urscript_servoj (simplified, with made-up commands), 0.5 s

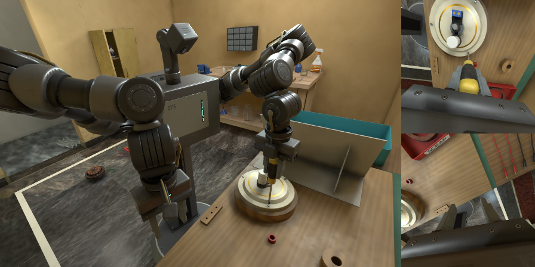R joints 135 33 -126 111 -69 31 -18, 490 -271 247, 1 0 -100, 0 -100 0, 56. L joints 124 7 -112 95 -70 33 97, 513 65 233, 0 0 -100, 98 18 0, 29. Torso joints 689. Base. Camera 783 -356 634, -74 47 -48, 57 82 -7
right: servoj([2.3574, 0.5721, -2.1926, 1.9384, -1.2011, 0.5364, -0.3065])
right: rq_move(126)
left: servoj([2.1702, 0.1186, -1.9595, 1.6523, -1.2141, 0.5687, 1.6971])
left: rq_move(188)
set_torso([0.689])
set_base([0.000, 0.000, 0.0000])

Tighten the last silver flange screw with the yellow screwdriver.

right: servoj([2.3590, 0.5719, -2.1925, 1.9370, -1.2021, 0.5384, -0.3080])
left: servoj([2.1622, 0.1158, -1.9840, 1.6527, -1.1886, 0.5590, 2.3389])
left: rq_move(255)
set_torso([0.688])
set_base([0.000, 0.000, -0.0002])
